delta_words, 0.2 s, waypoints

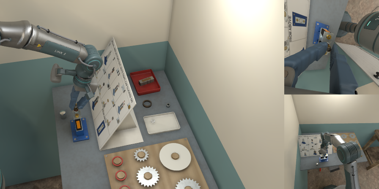R -238 973 833, -33 94 -10, -91 -34 -25, 13. Base. Camera 1145, 3 73 68, 100 -4 0

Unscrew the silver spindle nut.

R left 1 up 7 away 1 tipaway 0 close 5 B500500500
